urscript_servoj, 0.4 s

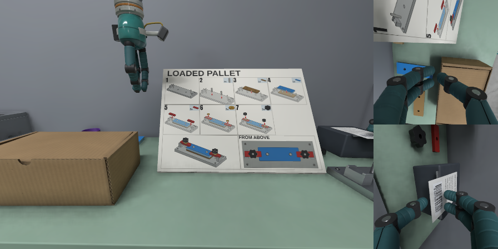R joints 83 98 -102 97 -157 13 -92, 574 -530 943, 81 -5 -58, 58 -5 82, 26, tips 0 -22 145, 12 21 147, -12 21 147. L joints 124 44 -106 66 -59 79 -138, 586 125 1075, 8 -1 -100, -100 -3 -8, 3, tips 0 10 146, 12 -10 147, -12 -10 147. Torso joints 470. Base. Head 0 14. Camera 201 0 1070, 97 0 -25, 0 -100 0
servoj([1.4493, 1.7145, -1.7746, 1.6971, -2.7366, 0.2186, -1.6017]) # right
rq_move(203) # right
set_thumb([0.000, -0.022, 0.145]) # right
set_index([0.012, 0.021, 0.147]) # right
set_middle([-0.012, 0.021, 0.147]) # right
servoj([2.1709, 0.7721, -1.8486, 1.1584, -1.0233, 1.3806, -2.4043]) # left
rq_move(249) # left
set_thumb([0.000, 0.010, 0.146]) # left
set_index([0.012, -0.010, 0.147]) # left
set_middle([-0.012, -0.010, 0.147]) # left
set_torso([0.470])
set_base([0.000, 0.000, 0.0000])
set_head([0.0010, 0.2506])

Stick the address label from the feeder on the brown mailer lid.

servoj([1.4463, 1.7186, -1.7713, 1.7006, -2.7408, 0.2196, -1.5991]) # right
rq_move(223) # right
set_thumb([0.000, -0.017, 0.145]) # right
set_index([0.012, 0.017, 0.147]) # right
set_middle([-0.012, 0.017, 0.147]) # right
servoj([2.1723, 0.7731, -1.8481, 1.1590, -1.0235, 1.3815, -2.4038]) # left
rq_move(250) # left
set_index([0.012, -0.009, 0.147]) # left
set_middle([-0.012, -0.010, 0.146]) # left
set_head([0.0037, 0.2506])
